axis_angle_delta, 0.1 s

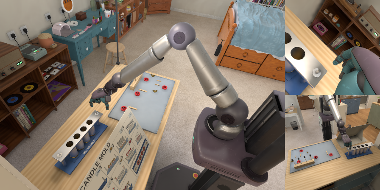R 674 11 166, 0 0 -100, 98 19 0, 51, tips 15 3 125, 15 94 126, 6 44 74, -10 40 66, -21 40 60. Base. Camera 279 539 891, 20 -69 -70, -93 -35 8

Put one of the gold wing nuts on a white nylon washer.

position: -3.1 -5.9 -0.2; rotation: 0.00 0.00 -1.00 11.5; gripper: 3.8; thumb: 0.0 0.9 0.0; index: 0.0 -1.1 0.0; middle: 0.0 0.0 0.0; ring: 0.0 0.0 0.0; little: 0.0 0.0 0.0
base: 0.0 0.0 0.0
